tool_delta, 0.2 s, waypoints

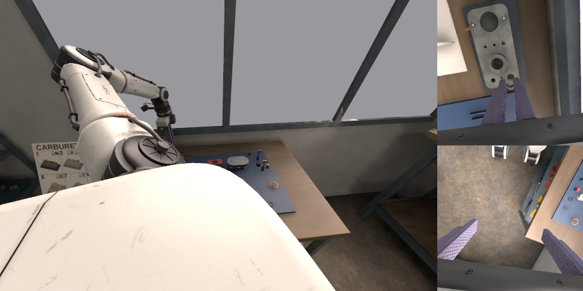R 347 163 46, 0 100 0, -34 0 94, 128. L -249 468 621, 1 100 0, -5 0 100, 15. Base. Head 70 38. Camera 586, 0 61 79, 100 0 0

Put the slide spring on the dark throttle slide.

R500500500 L501500505500501500498 E500500
